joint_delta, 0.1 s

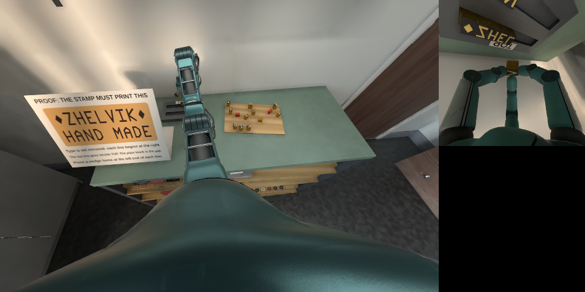R joints -6 60 57 -8 -97 -79, 733 129 98, 37 56 -74, -12 82 56, 13, tips 0 -18 152, 17 10 152, -5 3 146. Torso joints 501. Base. Camera 97 -7 599, 50 -5 -86, -11 -99 0

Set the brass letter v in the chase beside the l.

R480502503465540350487t500510496i487492494m500500500 B500500500
